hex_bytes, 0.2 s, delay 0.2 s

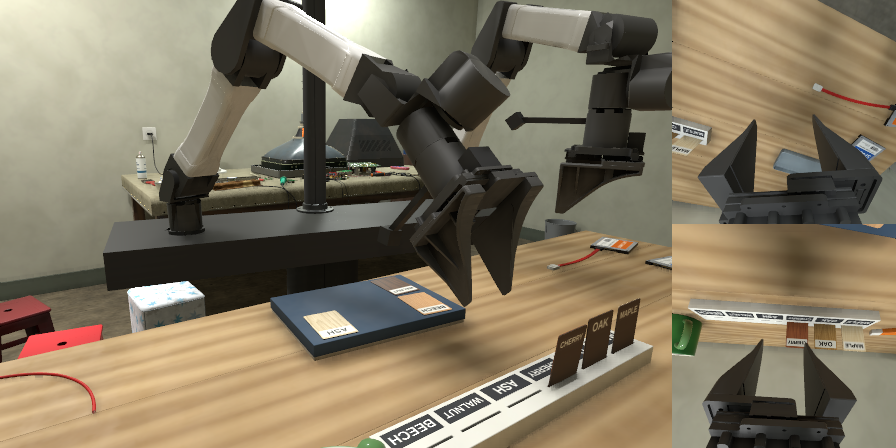R 152 164 420, 37 69 -63, 87 -1 49, 55. L 366 118 684, -1 100 2, 53 -1 85, 75. Camera 254, 0 22 98, 100 0 0

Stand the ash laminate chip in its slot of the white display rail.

8E070776A80F9B983645C800800800800800800000
